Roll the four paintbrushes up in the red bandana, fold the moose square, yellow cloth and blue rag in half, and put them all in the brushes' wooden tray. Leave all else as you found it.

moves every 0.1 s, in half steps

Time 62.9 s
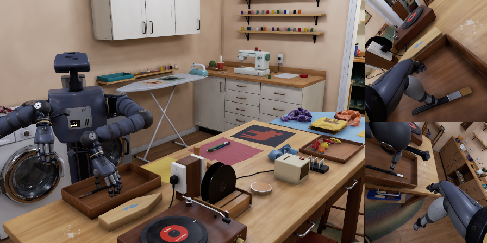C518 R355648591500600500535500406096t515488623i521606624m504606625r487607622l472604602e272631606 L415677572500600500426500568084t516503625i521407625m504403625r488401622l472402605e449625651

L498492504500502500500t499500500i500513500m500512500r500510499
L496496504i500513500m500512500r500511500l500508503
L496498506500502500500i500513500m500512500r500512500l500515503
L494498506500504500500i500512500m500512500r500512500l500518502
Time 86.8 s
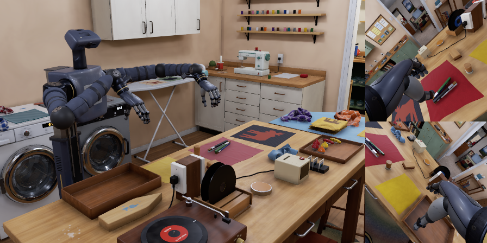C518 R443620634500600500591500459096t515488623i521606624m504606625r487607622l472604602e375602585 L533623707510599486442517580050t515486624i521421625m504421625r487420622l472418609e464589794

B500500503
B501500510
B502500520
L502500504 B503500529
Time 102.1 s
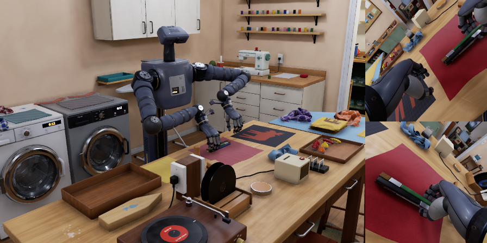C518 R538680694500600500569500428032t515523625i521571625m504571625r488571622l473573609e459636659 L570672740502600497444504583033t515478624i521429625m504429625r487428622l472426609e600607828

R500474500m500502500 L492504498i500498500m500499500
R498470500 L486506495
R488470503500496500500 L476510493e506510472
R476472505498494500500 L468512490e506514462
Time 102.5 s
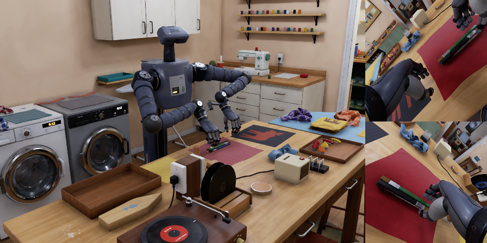C518 R536674695500600500570500429035t515522625i521572625m504572625r488572622l473574609e459634658 L566674739502600497444504583035t515478624i521428626m504428625r487428622l472426609e601609824

R462480508498490498500 L469508488e506514462
R451490509500488498500 L472506490e502516466
R447500511500488500500 L474506491
R449504511498488500500e457492490 L474508491
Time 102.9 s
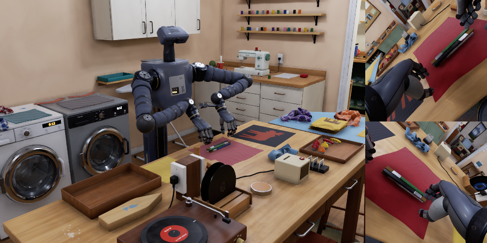C518 R525672697502600499576498435035t515522625i521572625m504572625r488572622l473574609e451633655 L560676736502600497444504583035t515478624i521428626m504428625r487428622l472426609e601612816

R451512511498488500500e454492492 L474510491
R457520510500490500500e456498496 L478508491502500500500
R470528506500494500500 L484512493
R482530503500496500500 L490516495
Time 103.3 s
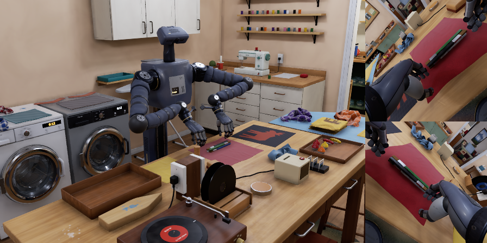C518 R517677699502600498580497440035t515522625i521572625m504572625r488572622l473574609e442632654 L556678734502600498444503583035t515478624i521428626m504428625r487428622l472426609e601616810

R492528504 L494518498
R498526502 L498520500
R500520500 L500518502
R500514500 L500512500
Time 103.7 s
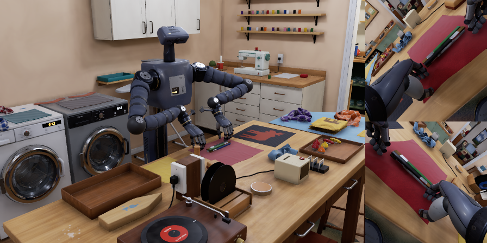C518 R517682699502600498581497441035t515522625i521572625m504572625r488572622l473574609e439634655 L555682734502600498444503583035t515478624i521428626m504428625r487428622l472426609e600619809

R500508500 L500506500
L500502500
hold
hold
Rt500506500i500496500m500495500r500495500l500495500 Lt500495500i500506500m500504500r500506500l500505500
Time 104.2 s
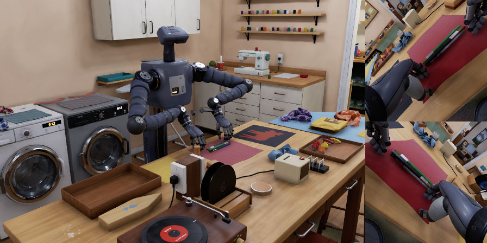C518 R517682699502600499581498441035t515522624i521572625m504572625r488572622l473574609e439635656 L555682734502600498444503583035t515478624i521428626m504429625r487428622l472426609e600619809

R500504500
Ri500496500m500495500r500495500l500495500 L502504500i500506500m500504500r500506500l501505500
Rt500505500i500496500m500495500r500495500l500495500 Lt500496500i500506500m500504500r500506500l501506500
Rt500505500i500496500m500495500r500495500l500495500 Lt500496500i500506500m500504500r500506500l500506500
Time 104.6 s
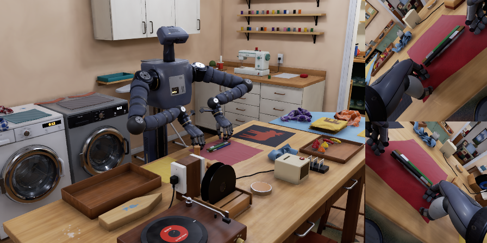C518 R517682699502600499581498441023t515527625i521566625m504565625r488565622l472567609e439635656 L555682734502600498444503583023t515474624i521437626m504434625r487437622l473434610e600619809

Rt500505500i500496500m500495500r500494500l500495500 Lt500496500i500506500m500504500r500506500l500505500
Rt500505500i500496500m500495500r500494500l500495500 Lt500495500i500506500m500504500r500506500l500506500
Rt501506500i500496500m500495500r500494500l500495500 L502504498500500500500t500495500i500506500m500504500r500506500l500506500
Rt501506500i500496500m500495500r500494500l500495500 Lt500495500i500507499m500505500r500506500l500506500
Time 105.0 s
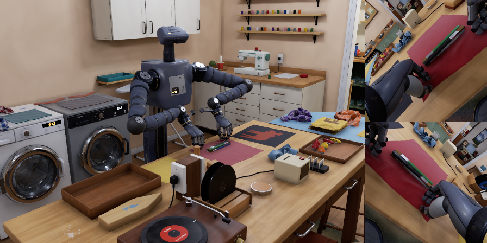C518 R517682699502600499581498441012t515532625i521561625m504558625r488557622l472561609e439635656 L555682734502600498444503583013t514470625i521444626m504439625r487444622l472441610e600619809

Rt501506499i500496500m500495500r500494500l500495500 Lt501494500i500507499m500505500r500506499l500506500
Rt500507499i500496500m500495500r500494500l500495500 Lt501494500i500506500m500505500r500506499l500506500
R500504498i500495500m500495500r500494500l500495500 L502504500t501494500i500504500m500505500r500506500l500506500
Rt500504500i500495500m500495500r500494500l501495500 Lt500494500i500504499m500505500l500505499
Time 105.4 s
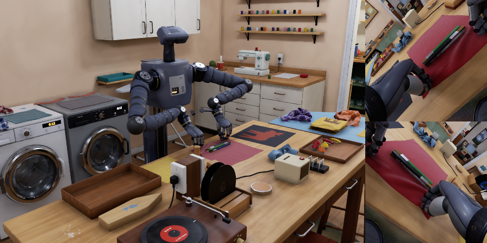C518 R517682699502600499581497441000t515539624i521556625m504552625r487550622l472554609e439635656 L555682734502600498444503583002t515464625i521450626m504446625r487452622l472449610e600619809

Rt500504500i500495500m500495500l501495500 Lt500493500m500505500
Rt500504500i500495500m500495500l500495500 L502504500t500492499i500503499m500505500
Rt500505500i500495499l500497500 Lt500491499m500505500
Rt500506500i500494499 Lt500492499m500504500
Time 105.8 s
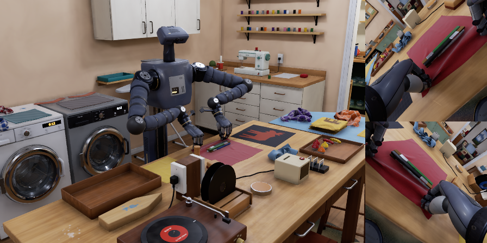C518 R517682699502600498581497441000t515541625i521551626m504548626r487547622l472549609e439635656 L555682734502600498444503583000t514461626i521451625m504451626r487453622l472451609e600619809

Lt501491497m500501499
Rt501509496i499494498m500497498 Lt502483494i499508497m501504498
Rt502519493i498488496m501495497 Lt503475490i498513495m501507496
Rt503526490i498485494m501493496 Lt503475489
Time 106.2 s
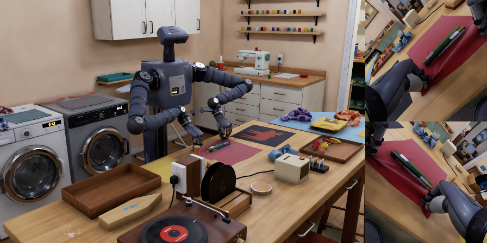C518 R517682699502600498581497441000t515543625i521551626m504547625r487547622l472549609e439635656 L555682734502600498444503583000t514458625i521451625m504451626r487453622l472451609e600619809

Lt503476490i499513494
Rt503524490
hold
Li496511495
hold
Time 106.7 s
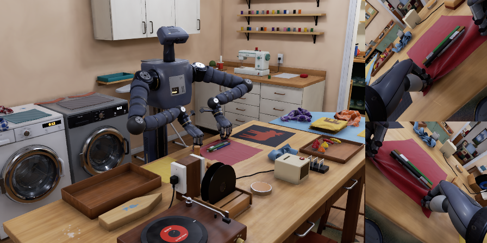C518 R517682699502600499581497441000t514545625i521551626m504547625r487547622l472549609e439635656 L555682734502600498444503583000t514454624i524452625m504451626r487453622l472451609e600619809

hold
Li497512495
hold
hold
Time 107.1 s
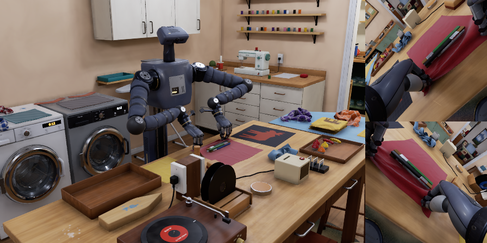C518 R517682699502600498581497441000t514545625i521551626m504547625r487547622l472549609e439635656 L555682734502600498444503583000t513454624i521450625m504451626r487453622l472451609e600619809

R502498498 L502500500502500500500
R502494496500500502500 L502494498
R504488496502500502500 L504488498502500502500i498513494
R504482498502500502500 L504482498504500502500
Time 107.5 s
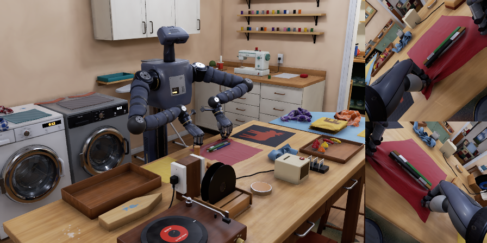C518 R517681698501600499581499441000t514545625i521551626m504547625r487547622l472549609e439634655 L556680734501600499444501583000t511453623i518449626m504450627r487453622l472451609e601618809

R504480498502500502500 L502480498504500502500e506480494
R504480496502500502500t501500500i500498500m500502500r500502500l500501500 L502482496i502515494
R502482496502500504500t501499500i500499500m500503500r500504500l500504500 L502484496502500502500
R502486496 L502484498504500502500t504503501i503503499m500501498r500498500l500499501
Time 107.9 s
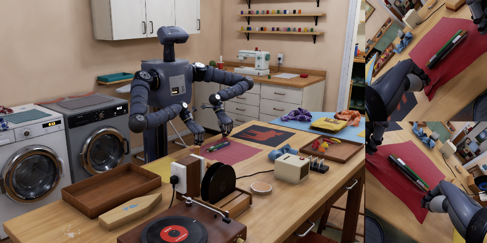C518 R518676698498600501581502441000t515542625i521552626m504549625r488549622l472551609e441632654 L556677734499600502444498583000t511453623i519449626m504450627r487453622l472451609e601615808

R502490498502500502500t500501499m500502500 L502488498i503501500m500500499r500496500l500496500
R502492498t500502499m500501500 L500492498t503501500i502502499
Lt503494498i500505498m501503498
Rt500503499i500497499 Lt502497499i499504498m501502498
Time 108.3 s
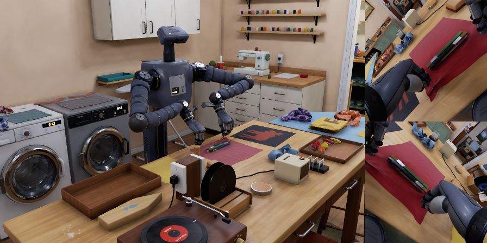C518 R518675697498600501581502441000t515542625i521552626m504550625r487551622l472553609e442631654 L556675733499600503444497583000t513454623i522449626m504449626r487449622l472447609e602613808

R500500500 L500500500t502500500i500502499m500501499
hold
Rt501504499 Lt502499499
Lt501499499
hold
hold
Ri499497499
hold
hold
Li500501500
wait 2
Rt500502499i500498499 Lt501500499
hold
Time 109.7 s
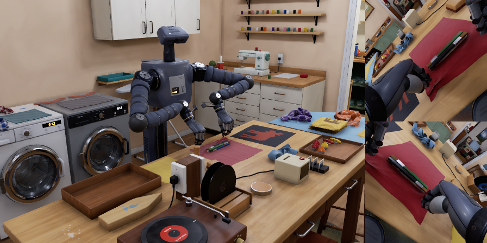C518 R518675697498600501581502441000t515542625i521552626m504550625r487551622l472553609e442631654 L556675733499600502444497583000t513455623i522448626m503449626r487449622l472447609e602613808

Rt500503499m500499500
Rt500504498i500497499
hold
hold
Rm500499499
Rt501505499i499497499
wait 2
R500502500t500498500i500502500m500505501r500506500l499505501 L502502500t500505501i501496501m500495501r500494500l499495501
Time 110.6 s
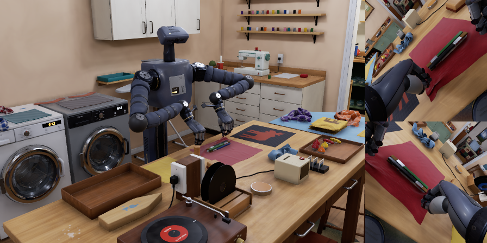C518 R518675697498600501581502441000t515543624i521552626m504550625r487551622l472553609e442631654 L556675733499600502445497583000t513456622i522449626m503449625r487449622l472447609e602613808

Rt500485501i501514502m500514501r500514501l499512501 Lt500518502i502484502m500483501r500483501l499486502
R498504500t501481500i501522500m500526502r500523500l500521500 L504504500t500527502i501475501m500479502r500480500l500480501
R498506502498500498500t500478500i500518500m500517500r500516500 L506506498498500500500t500523500i499479499m500481499r501487499l501480499
R500506502t500486499i499512498m500512499r500509499 L506508498t501512500m500489499r501491499
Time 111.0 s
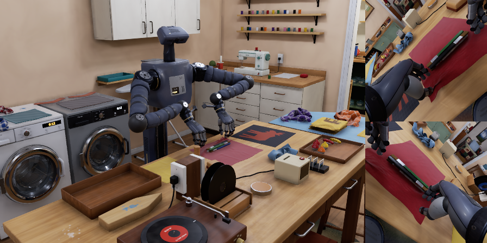C518 R518676697499600501581502441032t515525625i522571627m504572627r487571622l472572610e441632654 L557676733499600502445498583037t514480624i523426627m503429627r487430622l472427610e602614809

R500506502500500498500i499505499r500505499l501507499e498498498 L504508500498500500500i498496499r500493500l501494499
R500508500 L504508500
R498508500 L504506500i499501500
R498508500r500501500 L502506500
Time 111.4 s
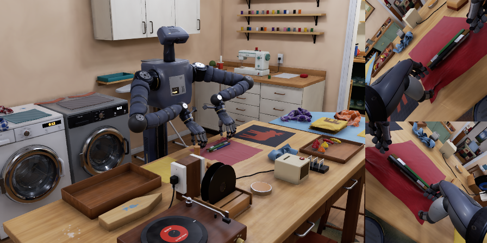C518 R518678698499600501581501441044t515517624i521576626m504576625r487576621l473579609e441632654 L558678733499600501445499583046t514484624i521423626m503424626r487423622l472421609e602614810

R500508500 L500508500t501499500i500501499
R500510500 L500510500
R500510500 L500510500
R500508500 L500508500
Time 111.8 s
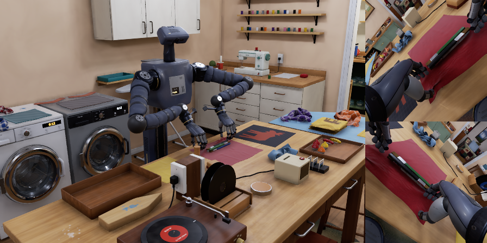C518 R518680697499600501581501441044t515517624i521576626m504576625r487577621l473579609e440632654 L559680733499600501445499583045t515483624i521424625m503424626r487423622l472421609e601615810

R500508500 L500508500
R500508502 L500508500
R500508502 L498508500
R500508500 L498508500
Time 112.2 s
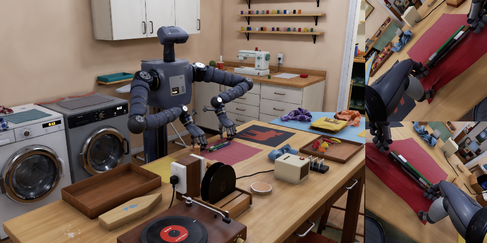C518 R518682698499600501581501441044t515517624i521576626m504576625r487577621l473579609e440633655 L558681733499600501445499583045t515483624i521424625m503424626r487423622l472421609e601616810

R500508500 L500508500
R500506500 L500506500
R500504500 L500504500m501500500
R500504500500500500500 L500504500500500500500m501499500
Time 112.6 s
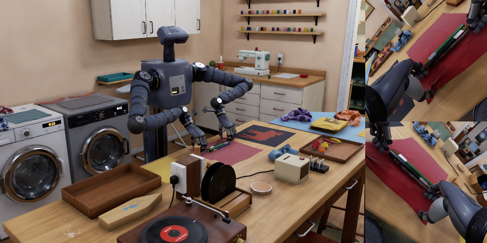C518 R518682698500600500581500441044t515517624i521576625m504576625r487577621l473579609e440634655 L558682733500600501445499583044t515483624i521424625m504424625r487423622l472421609e601617810

hold
hold
Rt500508500i500492500m500493500r500493500l500492500 L500504500t500493500i500507500m500507500r500508500l500508500
R500504500502500502500t500512500i500489500m500489500r500488500l500488500 L500504500502500502500t500488500i500511500m500511500r500512500l500512500
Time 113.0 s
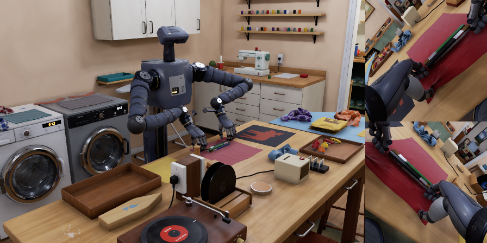C518 R518682698500600500581500441037t515521624i521573626m504572625r487573622l472574609e440634655 L558682733500600500445499583038t515480624i521427625m504428625r487428622l472426609e601617810

Rt501505500i500497500m500499500r500494500l500494500 Lt500492500i500508500m500507500r500505500l500507500
R498506500502500502500t502518496i500490498m500496499r500495500l500495500 Lt501488497i499505499r500503500l500503500
Rt503529489i499483495m500492497r500496500l500496500 Lt502476492i499512497m500505498r500504500l500503500
Rt503531487i499481494m500490497 Lt503468487i499517495m500508497
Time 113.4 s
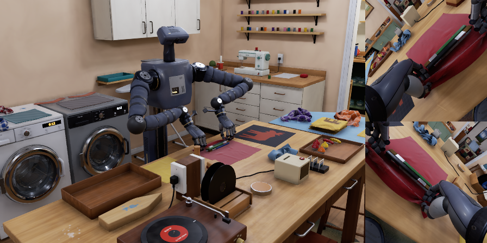C518 R518683697500600501580501441001t517545618i520559623m504563623r487564622l472566609e440634655 L558683733499600501445499583006t516458619i521439623m504436624r487435622l472433609e601617810

Rt502519492i500487496m500492498r500496500l500496500 Lt503477490m500508498r500504500l500503500
Rt501509497i500491497m500496500r500496500l500496500 Lt501489496i500509497m500505499r500504500l500504500
Rt500504499i500492498r500496500l500496500 Lt501494498i500508498m500502500r500504500l500505500
Rt499500501i499494499m500499501r500496500l500496500 Lt500499501i500506499m500500501r500504500l500504500
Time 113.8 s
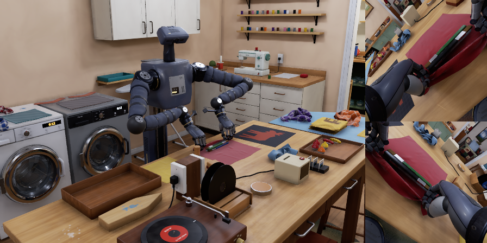C518 R518683698499600501580501441000t517547618i521559624m504560623r487560622l472562609e439634655 L558683733499600501445498583000t517453618i521440624m504442622r487440622l472438609e601617810

Rt499496503i500496500r500497500 Lt500503502i500504500m500499502r500503500l500503500
Rt499494503i500497500r500497500l500498500 Lt499505503i500503500r500503500l500503500
Rr500497500l500498500 Lt500505502m500500501
Rt500496502i500500501m500500501l500498500 Lt500505502i500501500r500502500l501502500
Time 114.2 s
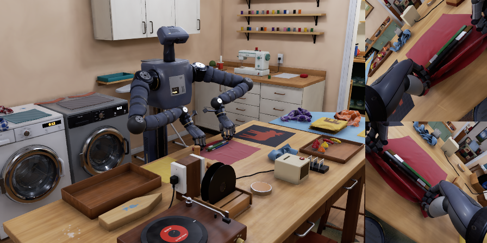C518 R518683697500600501580501441002t516541622i521556624m504559624r487556622l472558609e439634655 L558683733499600501445499583001t516458621i521443624m504441624r487443622l472441609e601617810

Rt500496502i500501501 Lt500505502i500499501
Rt500496502l500499500 Ll500501500
Rr500499500l500498500 Lt499503501i500498501r500501500l500501500
Lm500500501
Rt499500500i500499500m500499500r500499500 Lt499500500i500499500l500501500
Rt501510496i500495498m500496499r500499500 Lt501489497i500504499m500503499
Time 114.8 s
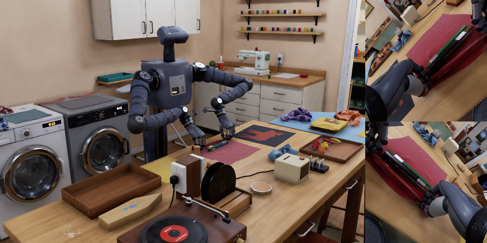C518 R518683697499600501580501441004t516539623i521557625m504559625r487554622l472556609e440634655 L558683733499600501445499583006t515463623i521443624m504442625r487445622l472443609e601617810

Rt502521491i499489496m500493498 Lt503478491i499511496m500506498r500501500
Rt504527486i499485494m501492497 Lt504472486i499515494m500508497
Rr500499500l501499500 Li499515494m500507497r500502500l500501500
Rt504524487i499484493m500495497 Lt504475487l500502500
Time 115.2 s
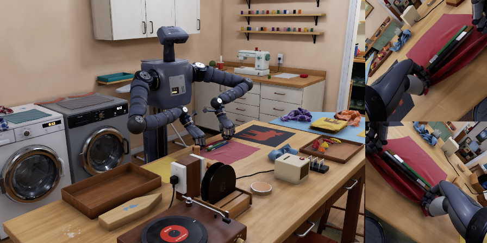C518 R518683697500600501580501441000t515545621i521556625m505554623r487553622l472555609e440634655 L558683733499600501445499583000t515456622i520443624m504446623r487446622l472444609e601617810

Ri499483493m500494498r500498500l500498500 Lt504475487i499517494m501506498r500502500
Rt504524488 Li500517493l500502500
Rt504524488 Lt504474486m501507497
Rm500493497r500499500l500499500 Lt504473486i499518493r500501500
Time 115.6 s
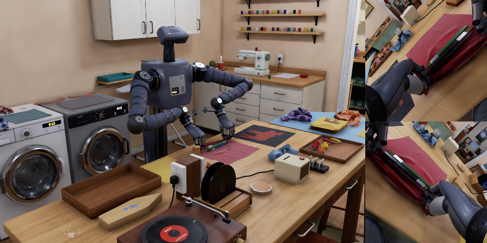C518 R518683697500600501580501441000t515547621i525554625m504554624r487552622l472554609e439634655 L558683733499600501445499583000t516456622i524445625m505446624r487448622l472446609e601617810

Rt504524487i495484493r500499500l500499500 Ll500501500
Rm501492496r500498500l500498500 Lm500508497r500501500
Ri494483493 Lr500502500l500501500
Lt504473485i498518492l500501500
R498500500i497482492 L502502500m501508496
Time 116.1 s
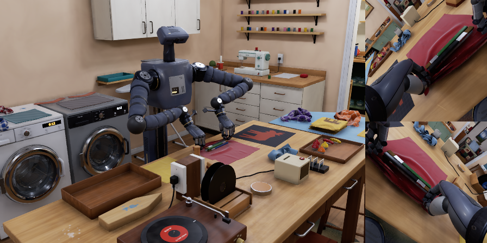C518 R518682698500600501581501441000t513547621i517557626m504555625r487550622l472552609e440634655 L558682733499600501445499583000t516456622i524446625m504446625r487450622l472447609e601617810

R498498496t506524487i502479491m501491496 L502496500t504472485l500501500
R500494496 L500490500i492514494m500508496e504486496
R502486498m500490496 L500486500t502474486e504486496
R502482500r500499500 L500484498i492515493m500508496r500501500l501501500
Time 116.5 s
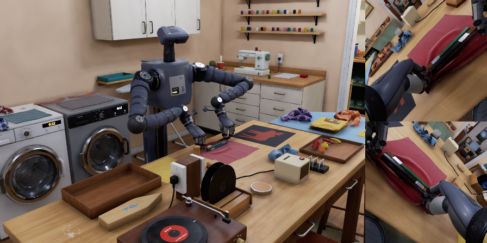C518 R518681697499600501580501441000t516550620i527552625m504555625r487549622l472551609e440633655 L558681733499600501445498583000t516453621i526446625m504447624r487450622l472448609e601615810

R502484498i492485493l501499500 L502484498i494517492
R502486498m501490495 L502486500i494518492
R500488498t504521488i494484492 L502488500i493517492
R500492498i497481491 L500490500m501507497
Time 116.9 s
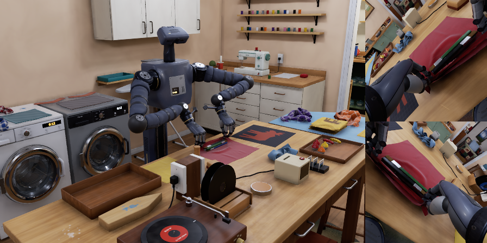C518 R519678697499600501580502441000t512551619i520555626m502556626r487549622l473551609e441632654 L559678732499600501445498583000t517452622i527445625m504448624r487451622l473449609e602614810

R500494498 L500494500
Li494519492
hold
hold
